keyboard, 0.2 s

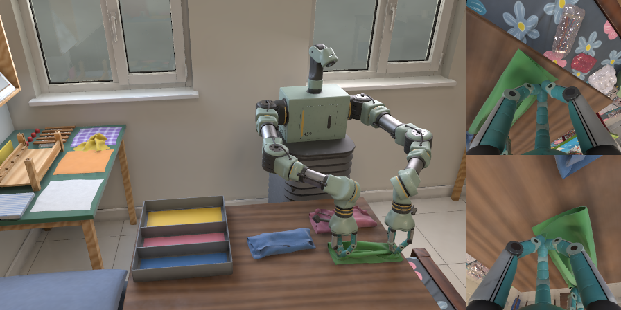R 356 936 1040, 2 99 -15, 81 7 58, 0, tips 0 -5 147, 2 8 144, -6 2 145. L 552 936 1057, 2 99 -15, 94 -7 -35, 2, tips 0 5 148, 2 -12 146, -8 -7 148. Base. Camera 973, -1 47 88, 100 2 0

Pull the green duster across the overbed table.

R> f2 s2 z29 L> d1 f2 s4 z3
